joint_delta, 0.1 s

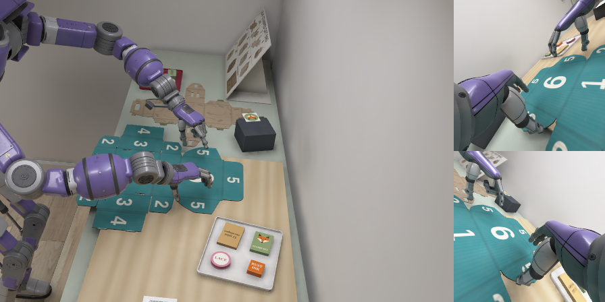R joints 73 34 -41 70 71 -43 -24, 684 -177 66, 28 20 -94, 77 54 34, 80, tips 14 -1 124, 21 94 125, 4 94 125, -12 95 122. L joints 101 33 -95 75 61 -20 24, 678 58 67, 28 -20 -94, -77 54 -34, 54, tips 16 0 125, 15 -94 125, 6 -43 74, -10 -40 66. Torso joints 444. Base. Camera 715 -1323 1038, 4 81 -58, 99 2 10

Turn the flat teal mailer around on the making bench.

R500499500498502500498499t500500500m500500500r500500500 L499499501500497500502501t499500500i500500500m500500500r499500500 B500500500
